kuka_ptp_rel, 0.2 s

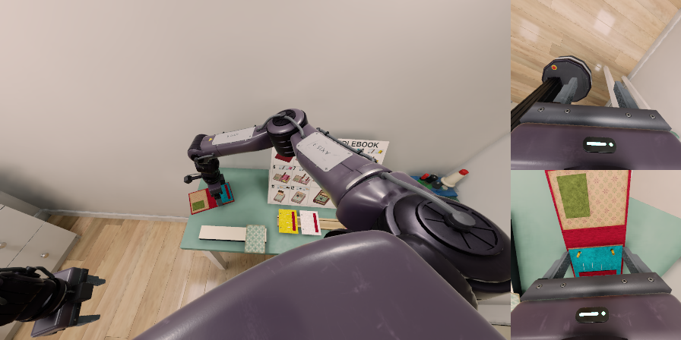R joints 79 11 -110 61 -65 1 -119, 545 -72 816, 0 0 -100, 99 -15 0, 97. L joints 109 82 -128 127 -73 -9 34, 330 331 919, 0 0 -100, 99 -15 0, 70. Torso joints 780. Base. Head -29 52. Camera 122 -34 1485, 54 -30 -79, -48 -88 0

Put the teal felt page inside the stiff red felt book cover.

R: GRIP(110.0)
